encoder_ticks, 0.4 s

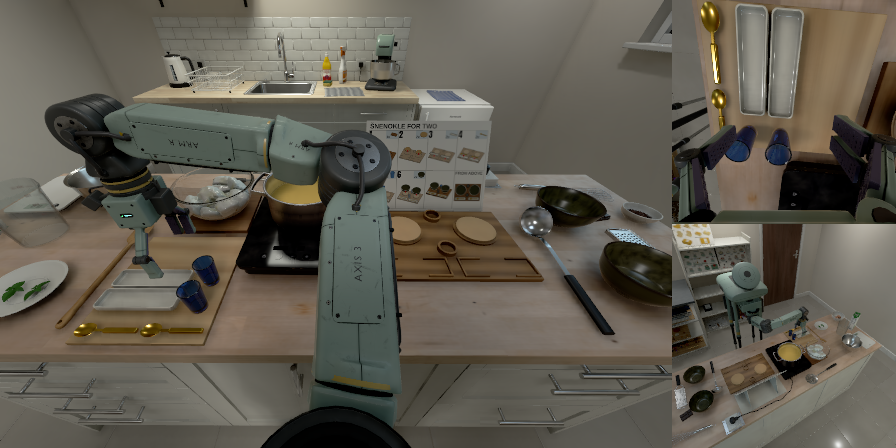R joints 10 113 -79 96 -64 98 -4, 583 329 99, -2 -1 -100, 100 7 -3, 111. Torso joints 618. Base. Head 0 40. Camera 241 0 458, 77 0 -64, 0 -100 0
2162,3337,1144,3141,1318,3164,2001,111,618,0,0,2048,2047,2504

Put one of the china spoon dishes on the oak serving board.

2013,3338,1082,2982,1294,3162,2032,111,618,0,0,2048,2047,2504
